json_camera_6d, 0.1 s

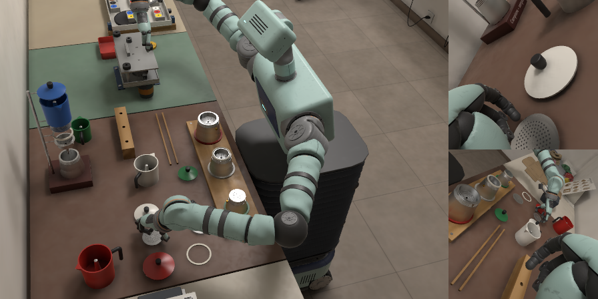R -268 -362 1655, -4 71 70, 19 70 -69, 40, tips 13 4 97, 13 75 97, 6 37 62. L -210 251 1390, -4 71 70, 91 31 -26, 36, tips 13 -6 94, 13 -73 95, 5 -37 63. Base. Camera 1177, 4 -71 -70
{"right": {"position": [-0.268, -0.362, 1.655], "rotation": [0.981, -0.106, 0.161, 0.188, 0.698, -0.691], "gripper": 0.040, "thumb": [0.013, 0.004, 0.097], "index": [0.013, 0.075, 0.097], "middle": [0.006, 0.037, 0.062]}, "left": {"position": [-0.210, 0.251, 1.390], "rotation": [0.404, -0.632, 0.661, 0.914, 0.312, -0.260], "gripper": 0.036, "thumb": [0.013, -0.006, 0.094], "index": [0.013, -0.073, 0.095], "middle": [0.005, -0.037, 0.063]}, "base": [0.000, 0.000, 0.000]}

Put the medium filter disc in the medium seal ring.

{"right": {"position": [-0.268, -0.362, 1.654], "rotation": [0.981, -0.106, 0.161, 0.189, 0.698, -0.691], "gripper": 0.039, "thumb": [0.013, 0.004, 0.097], "index": [0.013, 0.075, 0.097], "middle": [0.006, 0.037, 0.062]}, "left": {"position": [-0.210, 0.254, 1.394], "rotation": [0.404, -0.633, 0.661, 0.914, 0.312, -0.260], "gripper": 0.036, "thumb": [0.013, -0.006, 0.094], "index": [0.013, -0.073, 0.095], "middle": [0.005, -0.037, 0.063]}, "base": [0.000, 0.000, 0.000]}
